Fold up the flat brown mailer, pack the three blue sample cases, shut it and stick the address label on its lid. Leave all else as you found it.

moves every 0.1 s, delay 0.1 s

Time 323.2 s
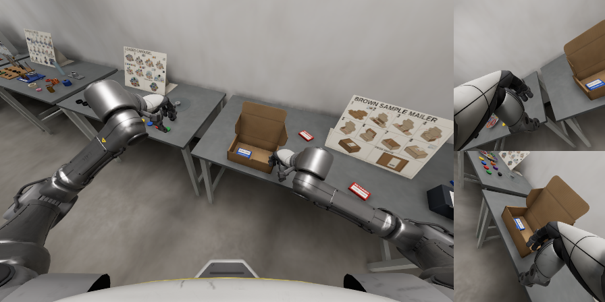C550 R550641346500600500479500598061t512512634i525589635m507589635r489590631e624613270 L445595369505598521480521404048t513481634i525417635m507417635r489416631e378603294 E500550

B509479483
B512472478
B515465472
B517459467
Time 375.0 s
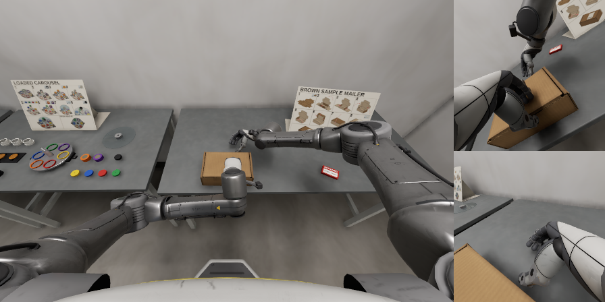C550 R508665401442578477473508596062t512512634i525590635m507589635r488590632e591579328 L507656351499599517501517401038t514476634i525422635m506423635r489422631e422627297 E500550

L499510499494500500500
L499508499
L499504498
hold
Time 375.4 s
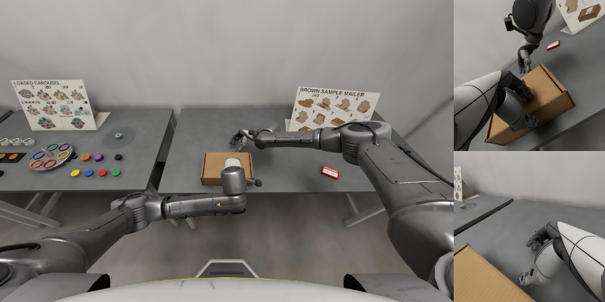C550 R508665401442578477473508596062t512512634i525590635m507589635r488590632e591579328 L507658351500599511501511401038t514476634i525422635m506422635r489422631e423627297 E500550

Li500501501
R506497498t500502500i500498500m500497500r500498500 L499503499t500497500i500502500m500502500r500502500
R527491500500501500500t501505500i500495500m500495500r500495500 L499498497499501500500t501494500i500505500m500505500r500505500
R547484501500502500500m500495500 L498489498499502500500t501491500i500508500m500508500r500508500
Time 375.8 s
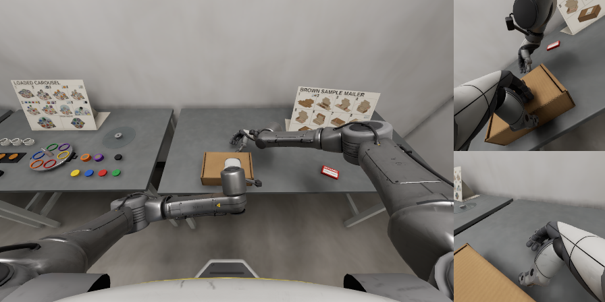C550 R510665401442578477473509596059t512513634i525589635m507588635r488588632e592579328 L507658351500599512501512401036t514474634i525422635m507422635r489423631e423627297 E500550

R554475498500502500500t501504500i500495500m500495500r500495500 L496473502499502500500t502490500i500511500m500510500r500510500e496490512
R551469492501501498500t501504500i500495500m500496500r500496500 L489463504499502500500t501496500i500511500m500511500r500509500e491486515
R543468481502500494500t501504500 L470470502498504500500t501497500i500505500m500505500r500504500e473487507
R533472469502500491500t500505500i500497500m500498500 L455482499498505500500r500503500e457489497
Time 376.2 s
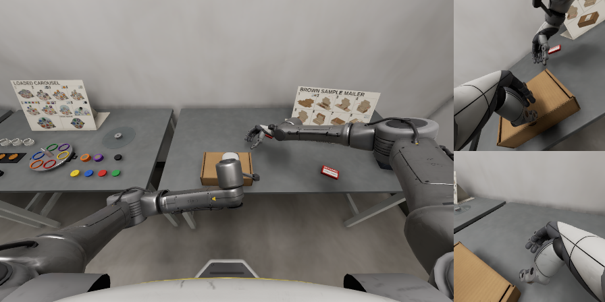C550 R531655400443580479476508597047t513519634i524582635m507581635r489582632e606572322 L503648351501599510498510401014t516465634i525435636m506435635r489435631e420624300 E500550

R518480460503500489500t500499500i501500500m500499500e539497469 L451491496498504501500t501491497i499505498m500501499e453490491
R508488456504500488500t500499500m500501500e534517465 L457494495498503501500t500499500i500502500m500502500e459490490
R507492455505500487500t500499500m500501500 L459496496498504501500t500498500i500501500m500501500e458488487
R508491450506500485500t500501500 L453496496497505500500t500492497i499504498m500502499e451483483
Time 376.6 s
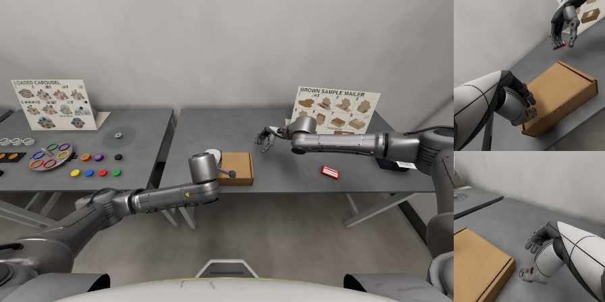C550 R540648385457589484478506597045t514520634i525581635m507581635r489582632e623568310 L485644350500600507492507401008t517461633i525438635m506436635r489437631e403620297 E500550

R508489443506499482500i499500500 L445496495497505500500t500501500i500499500m500501500e445478478
R508488439506499481500 L441495494497505500500t500499500i500501500e444474475
R508488439507500481500 L441495494497505500500t500494498i500504499m500502499e445469473
R509490439507500480500 L441495494497505501500t501487496i499508498m500503499e448464471
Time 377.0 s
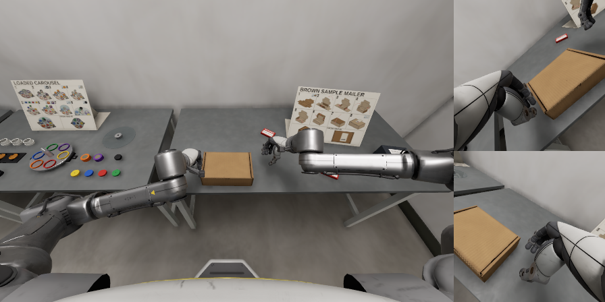C550 R545644363481598493479502598045t514520634i525581635m507581635r488582632e633569298 L463642348501600503484503401004t517459633i524439635m506437635r489437631e382612288 E500550

R509491446506500482500 L449495495498504501500t499506502i501496501m500499501r500499500e456465473
R506494468 L470497497t498508503i501495502r499500500e475478484
R502499488 L490499499499501500500e492493495
R500501499499499499500 Le500500501
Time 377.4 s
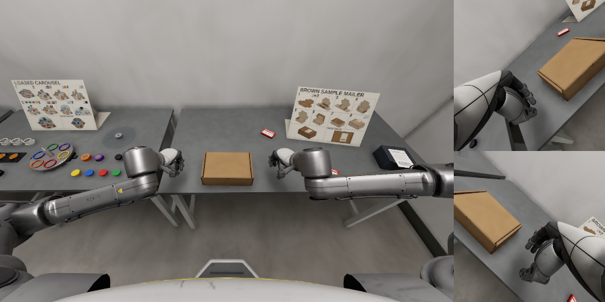C550 R549641347499600501480499598045t514520634i524581635m507581635r488582632e637570294 L447641347500600501479501402007t517460634i525438635m506437635r488436631e365599278 E500550

hold
Lr501500500
hold
hold
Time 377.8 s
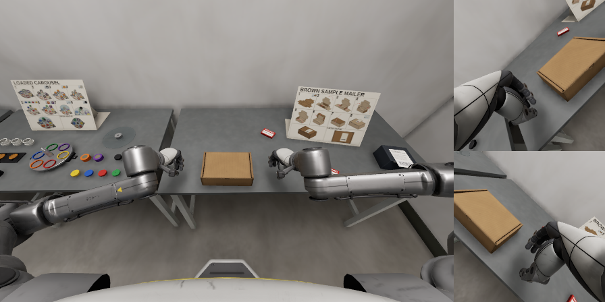C550 R549641347500600500479500598045t514520634i524581635m507581635r488582632e637570293 L447641347500600500479500402008t517461634i525437636m506437635r489436631e364599277 E500550

R501499498 L500499497
hold
hold
hold
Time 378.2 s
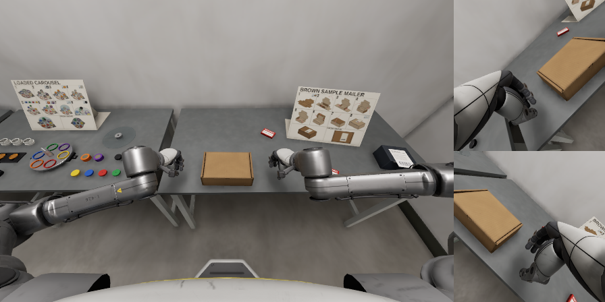C550 R549641346500600500479500598045t514520634i524581635m507581635r488582632e637569293 L447641347500600500479500402008t517461634i525437636m506437635r489436631e364599277 E500550

B500499500
B502494500
B505486500
B508476500
B511467499
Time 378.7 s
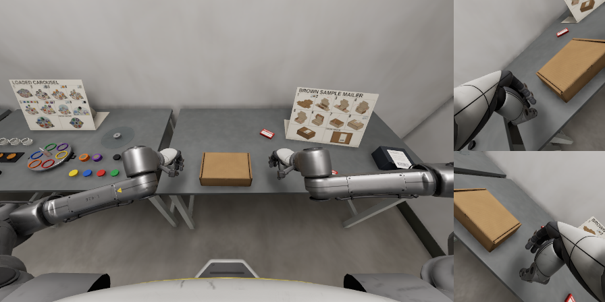C550 R550640347501600500479500598045t514520634i524581635m507581635r488582632e637569293 L447641347501600500479500402008t517461634i525437636m506437635r489436631e365599278 E500550

B514458499
B516451499
B518444500
B520439500
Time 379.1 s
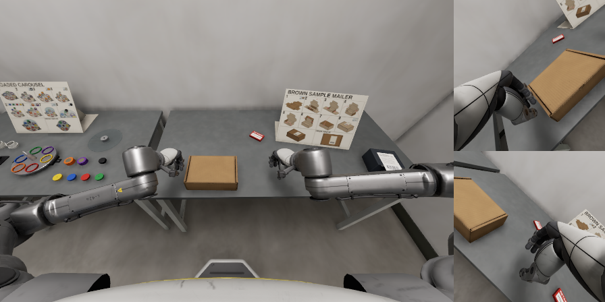C550 R550641347500600500479500598045t514520634i524581635m507581635r488582632e637569293 L447641347500600500479500402008t517461634i525437636m506437635r489436631e365599278 E500550

B522435499
B522433499
B523431499
B523431499
